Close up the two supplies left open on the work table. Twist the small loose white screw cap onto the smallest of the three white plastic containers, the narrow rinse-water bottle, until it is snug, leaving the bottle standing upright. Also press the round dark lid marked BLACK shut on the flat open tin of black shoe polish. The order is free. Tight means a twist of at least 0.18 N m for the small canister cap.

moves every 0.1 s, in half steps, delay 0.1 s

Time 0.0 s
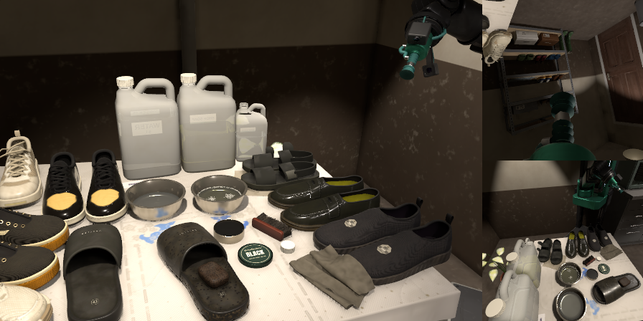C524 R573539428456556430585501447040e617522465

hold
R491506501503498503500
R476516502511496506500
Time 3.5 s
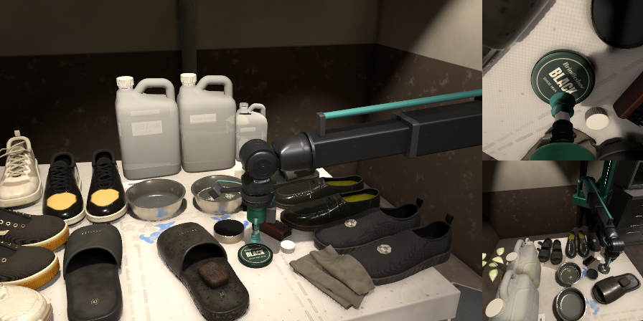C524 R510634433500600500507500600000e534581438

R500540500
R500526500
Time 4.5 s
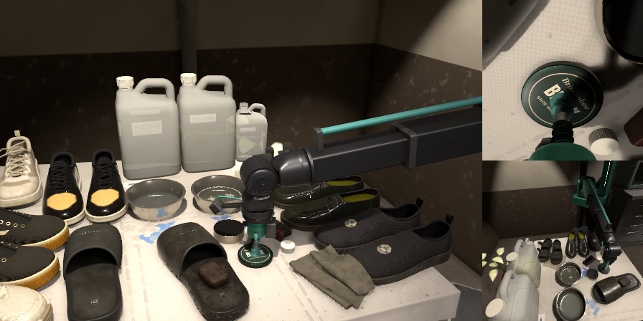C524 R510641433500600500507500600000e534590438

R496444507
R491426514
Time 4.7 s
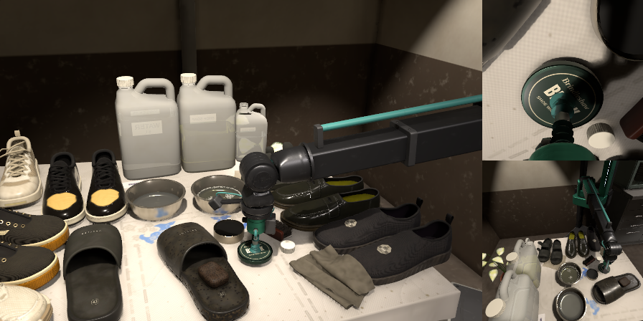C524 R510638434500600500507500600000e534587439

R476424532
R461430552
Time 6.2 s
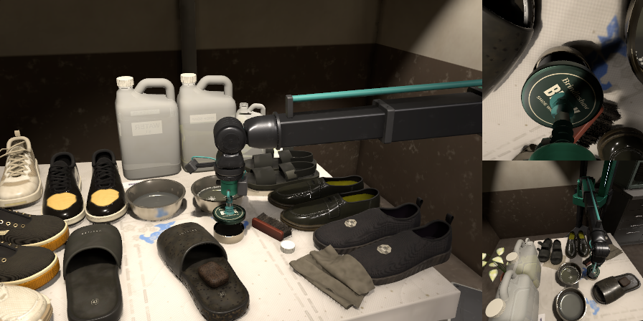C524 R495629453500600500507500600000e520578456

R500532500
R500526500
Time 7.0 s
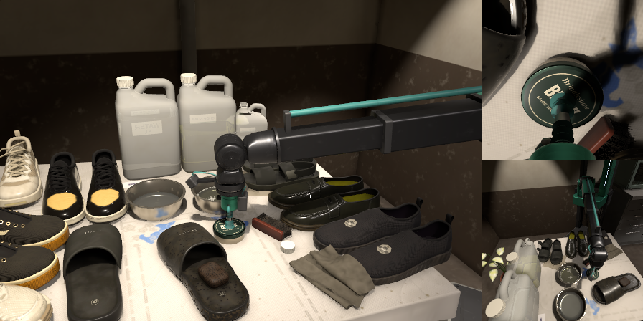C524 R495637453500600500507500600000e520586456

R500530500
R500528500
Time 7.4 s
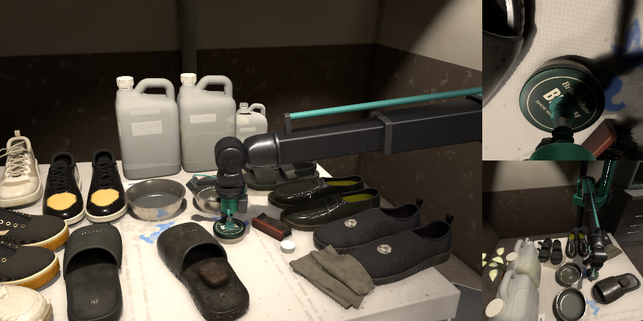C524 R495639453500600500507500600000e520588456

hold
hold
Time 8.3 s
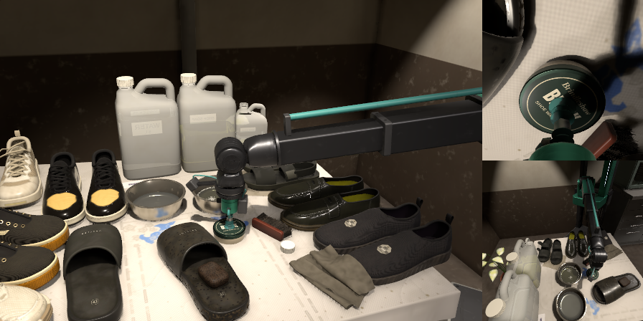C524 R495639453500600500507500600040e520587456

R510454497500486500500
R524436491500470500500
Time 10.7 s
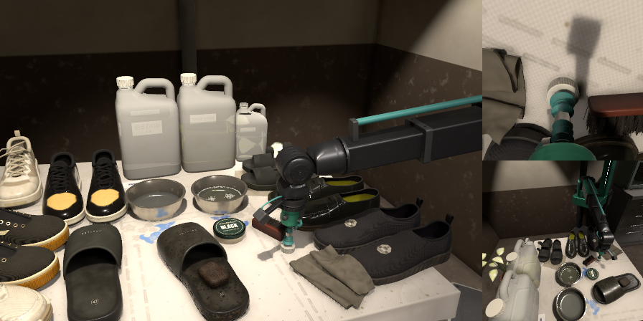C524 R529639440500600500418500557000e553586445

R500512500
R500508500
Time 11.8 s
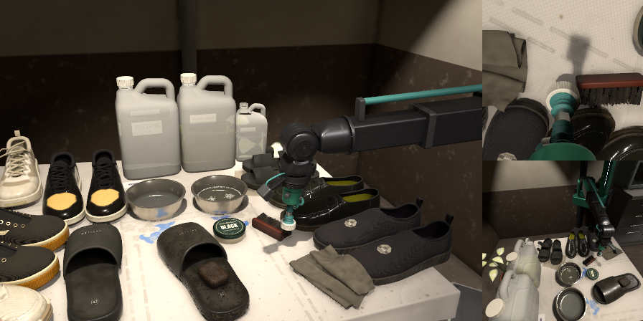C524 R528623443493600499414495551000e556573448

R493390552503466552500
R491398564509464554500
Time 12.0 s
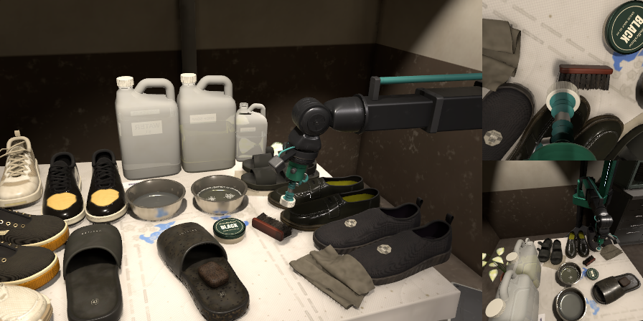C524 R528611448478597497411481541000e563563453

R491404577515464549500
R491414588524464536500
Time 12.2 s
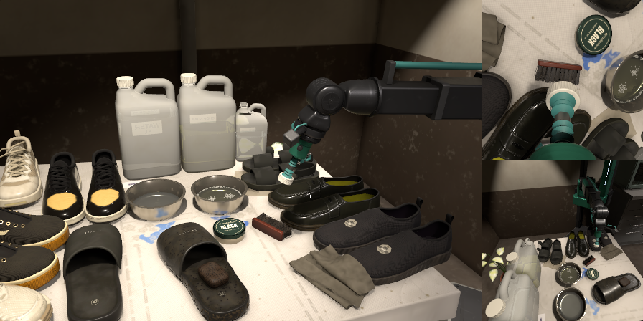C524 R527600454461592495411464529000e571557460

R490424598531462521500
R486436609536460512500
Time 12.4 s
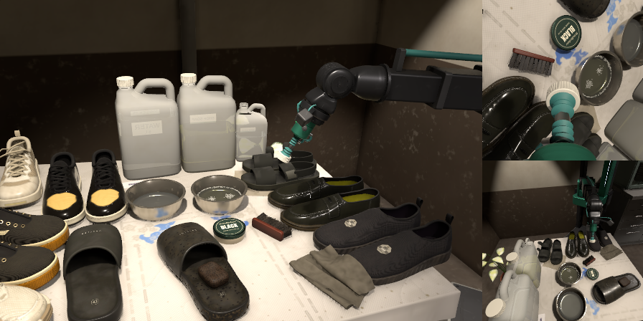C524 R526591463449586495415450514000e576551467

R486446616537460504500
R486458620538462500500
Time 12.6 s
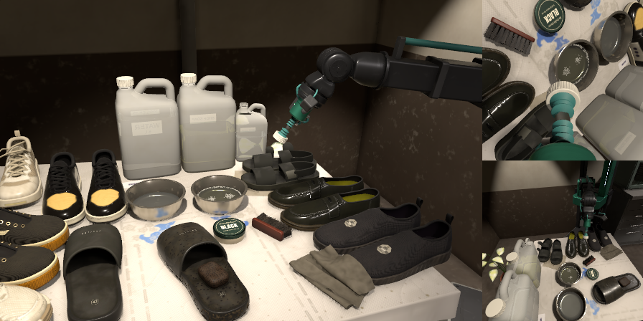C524 R525584474445584498416445496000e576546475

R485466624540462499500
R483474623539462498500
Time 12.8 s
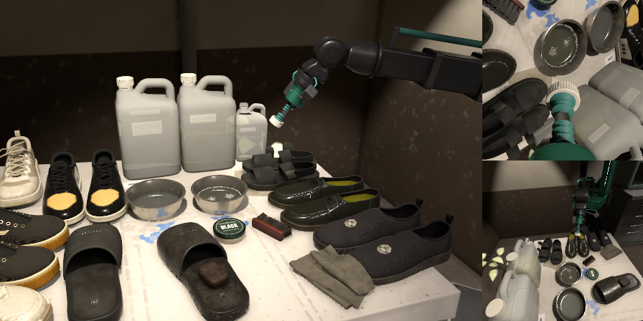C524 R523579486445584501418447477000e574542484

R481478624537462496500
R477484623535462491500
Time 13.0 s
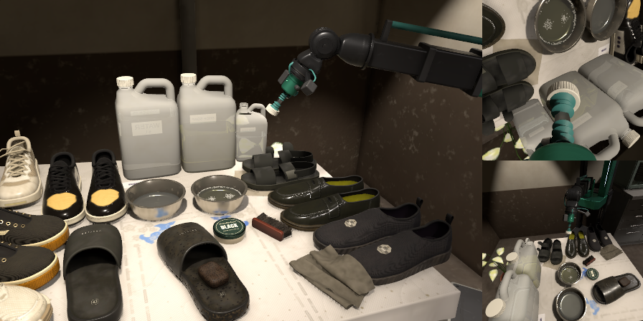C524 R522576499445583505423452459000e573540494

R474488624532462481500
R470494625524464468500
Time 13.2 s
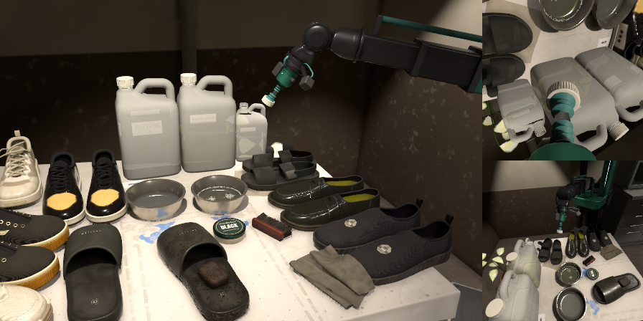C524 R519574511447584508428460443000e569538503

R468500624516464455500
R464506619505466447500
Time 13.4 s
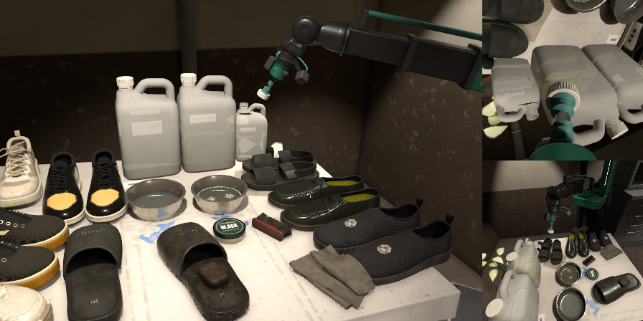C524 R516574524454588510433473431000e562535514

R463510614500468445500
R463516608495472452500
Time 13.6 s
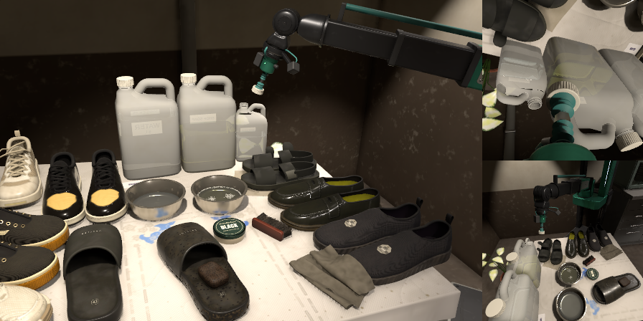C524 R513574536470595507438487423000e551532526

R465518598492476461500
R470518576494486475500
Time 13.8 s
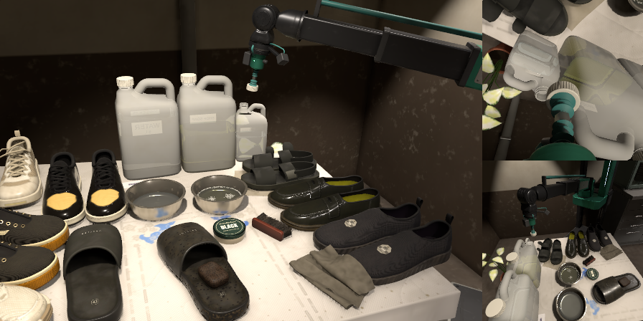C524 R509576548487599504445496417000e538532538

R476516559496492486500
R485512539
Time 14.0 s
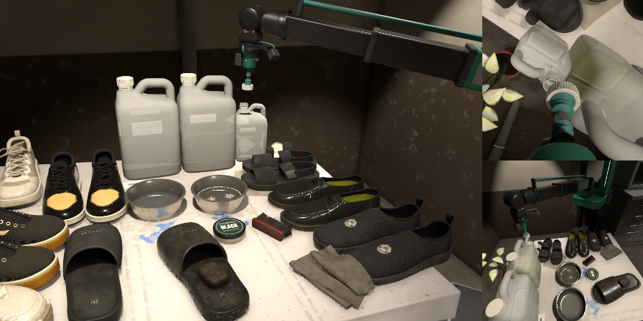C524 R506577556497600501450499413000e530533547

R491506520
R496502507
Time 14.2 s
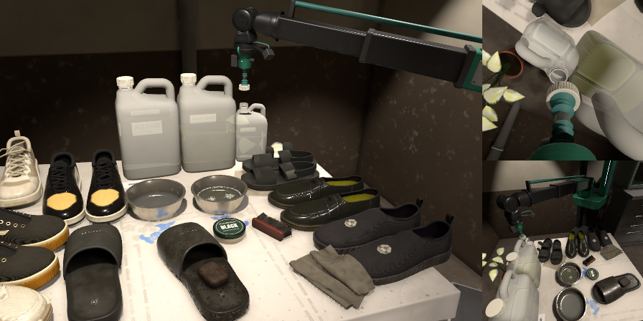C524 R504579561500600500451500413000e527534552

R497500503500500500500
hold
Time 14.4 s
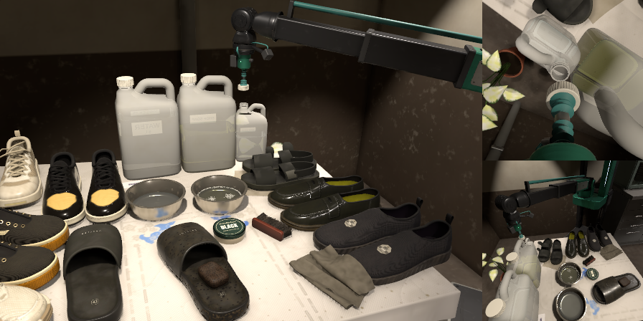C524 R503579562500600500451500413000e526534553

hold
R504518501
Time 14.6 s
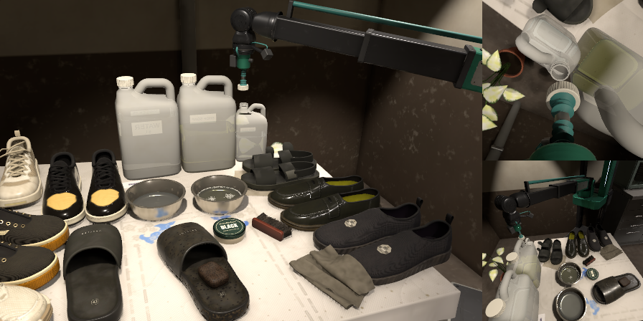C524 R503579562500600500451500413000e526534553

R506538502
R505548504
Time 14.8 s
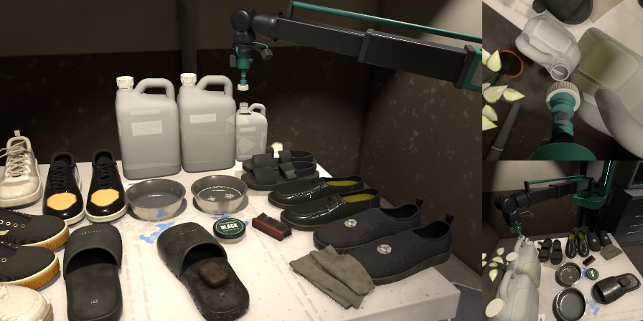C524 R503580562500600500451500413000e526535553

R503546503
R501534503
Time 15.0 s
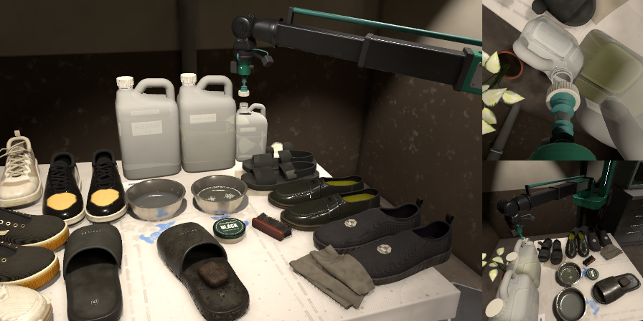C524 R504585562500600500451500413000e527540553

R500526500
R500520500
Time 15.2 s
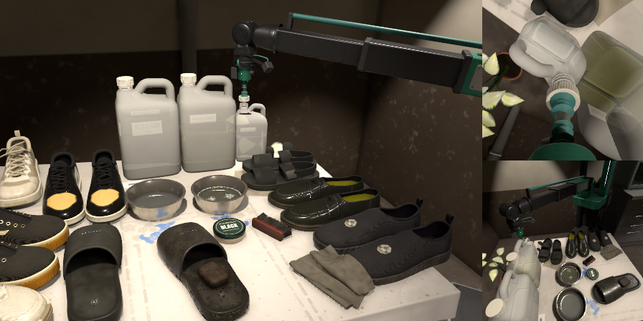C524 R504589562500600500451500413000e527543553

R500516500
R500512500
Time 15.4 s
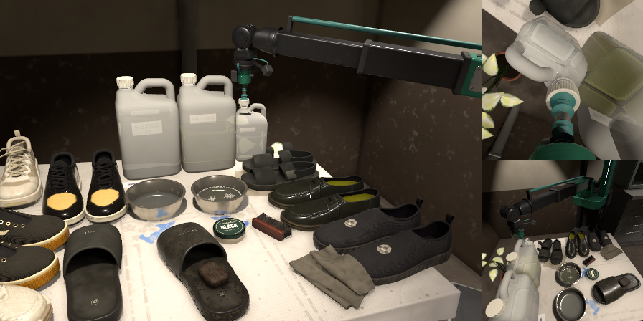C524 R504591562500600500451500413000e527545553

R500510500
hold
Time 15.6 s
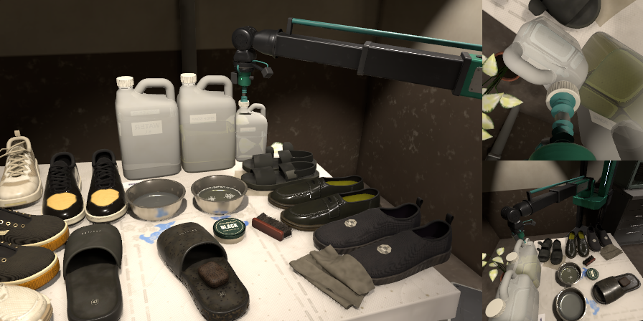C524 R504593562500600500451500413000e527546553

R500504500500502500500
hold
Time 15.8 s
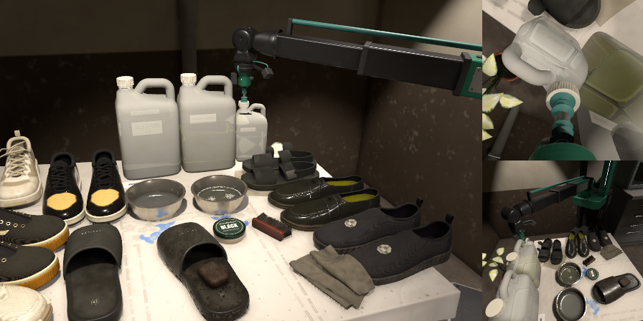C524 R504593562500600500451500413000e527547553

hold
R502510501500530500500
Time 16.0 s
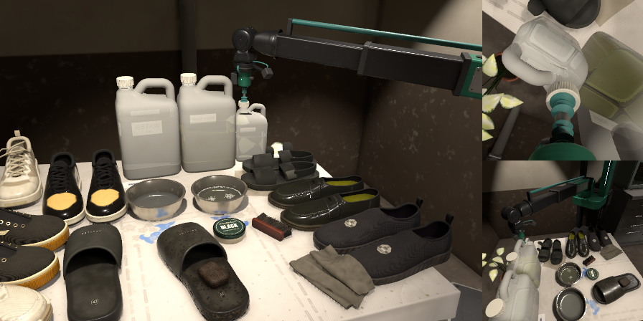C524 R504593562500600500451500413000e527547553

R503516503500562500500
R503520503500588500500
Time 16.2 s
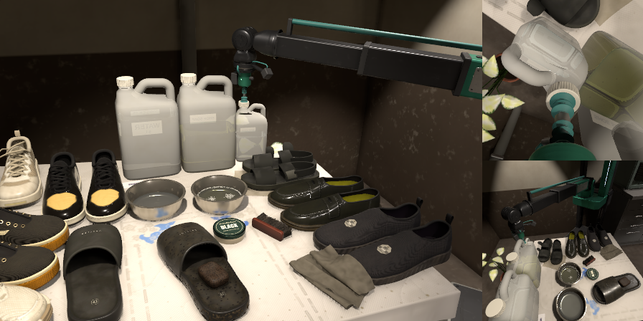C524 R504593562500600500445500417000e527547553

R505522504500602500500
R507522504500608500500
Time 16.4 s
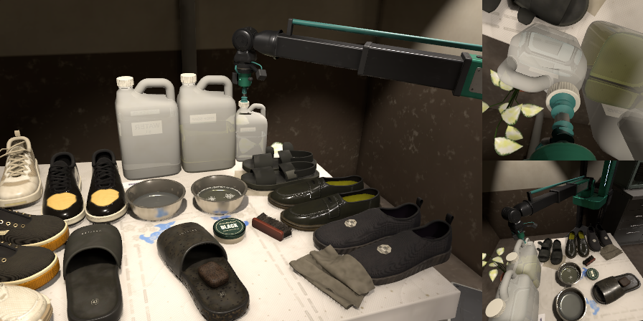C524 R504593562499600500423500436000e527547553

R507524504501612498500
R506524502499612497500
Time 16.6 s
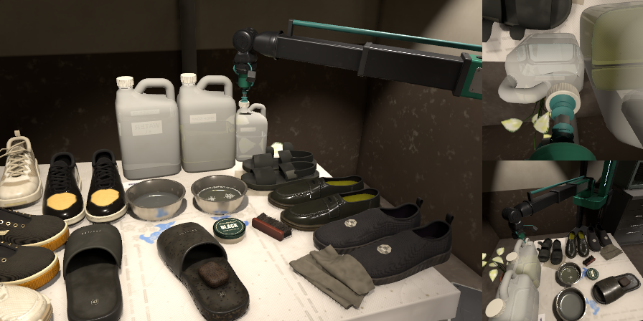C524 R504594562499600500405499468000e527547553

R504524501498610499500
R504524501500610500500
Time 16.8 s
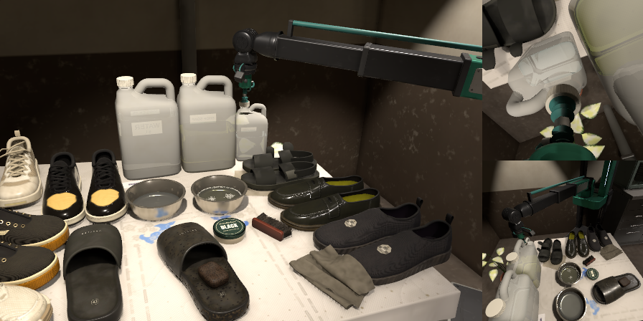C524 R504594563500600500400500506000e527548554

R504526501500610500500
R504526501501612498500
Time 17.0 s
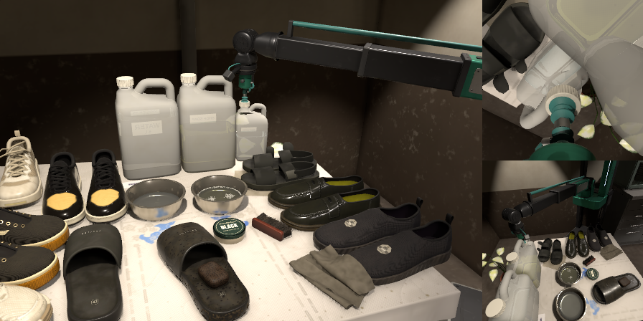C524 R504594563499600500409499542000e527548554

R503528503498610499500
R503528503498610499500
